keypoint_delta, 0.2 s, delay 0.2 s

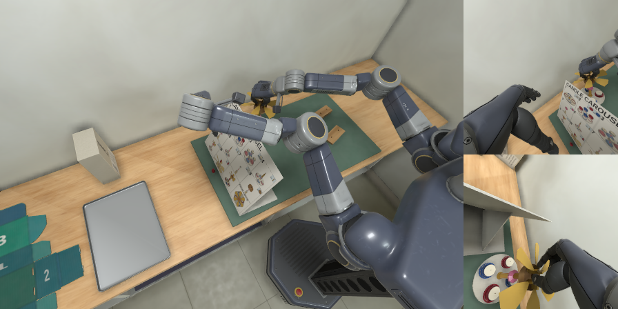R 154 751 716, 12 95 30, -94 0 35, 7, tips 16 31 125, 16 62 125, 7 44 66, -10 42 59, -21 39 54. L -44 564 471, 17 97 15, 28 10 -96, 96, tips 15 12 123, 21 -106 124, 4 -106 125, -13 -107 122, -28 -104 102. Base. Camera 981, 3 86 51, 100 -4 0

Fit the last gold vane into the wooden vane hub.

R510489496504500499496500502t500499500i500502500m500500505r500500505l500500505 L500500500500500500500500500
